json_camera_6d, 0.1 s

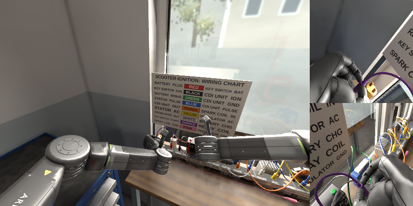R 275 212 558, 5 41 91, 100 3 -7, 1, tips 18 34 106, 18 57 108, 7 44 65, -10 42 57, -22 41 52. L 10 194 690, 40 4 92, 89 20 -40, 1, tips 17 -34 106, 19 -56 108, 7 -44 65, -10 -43 57, -22 -42 52. Base. Camera 547, 0 -90 -43
{"right": {"position": [0.275, 0.212, 0.558], "rotation": [0.059, -0.911, 0.409, 0.997, 0.033, -0.069], "gripper": 0.001, "thumb": [0.018, 0.034, 0.106], "index": [0.018, 0.057, 0.108], "middle": [0.007, 0.044, 0.065], "ring": [-0.010, 0.042, 0.057], "little": [-0.022, 0.041, 0.052]}, "left": {"position": [0.010, 0.194, 0.690], "rotation": [0.202, -0.978, -0.041, 0.895, 0.202, -0.399], "gripper": 0.001, "thumb": [0.017, -0.034, 0.106], "index": [0.019, -0.056, 0.108], "middle": [0.007, -0.044, 0.065], "ring": [-0.010, -0.043, 0.057], "little": [-0.022, -0.042, 0.052]}, "base": [0.000, 0.000, 0.000]}

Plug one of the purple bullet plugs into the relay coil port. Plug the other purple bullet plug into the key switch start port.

{"right": {"position": [0.275, 0.211, 0.558], "rotation": [0.058, -0.911, 0.409, 0.997, 0.033, -0.069], "gripper": 0.000, "thumb": [0.018, 0.038, 0.105], "index": [0.019, 0.053, 0.106], "middle": [0.007, 0.044, 0.065], "ring": [-0.010, 0.042, 0.057], "little": [-0.021, 0.041, 0.051]}, "left": {"position": [0.010, 0.196, 0.690], "rotation": [0.203, -0.979, -0.031, 0.895, 0.199, -0.400], "gripper": 0.000, "thumb": [0.018, -0.038, 0.105], "index": [0.019, -0.052, 0.106], "middle": [0.007, -0.044, 0.065], "ring": [-0.010, -0.043, 0.057], "little": [-0.022, -0.042, 0.052]}, "base": [0.000, 0.000, 0.000]}
